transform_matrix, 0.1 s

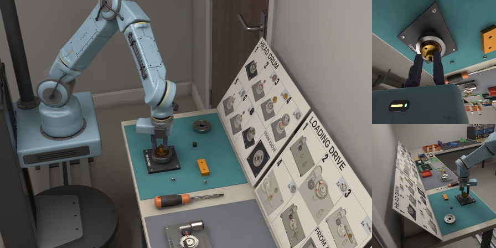R 360 -377 864, 1 0 -100, 93 -37 1, 23. Base. Camera 118 -1781 2006, 17 78 -60, 97 -23 -2
matrix: 0.374 0.928 0.008 0.360 0.928 -0.374 -0.001 -0.377 0.002 0.008 -1.000 0.864; gripper: 0.023
base: 0.000 0.000 0.000

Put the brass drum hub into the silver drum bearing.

matrix: 0.374 0.927 0.008 0.363 0.928 -0.374 -0.001 -0.379 0.002 0.008 -1.000 0.865; gripper: 0.029
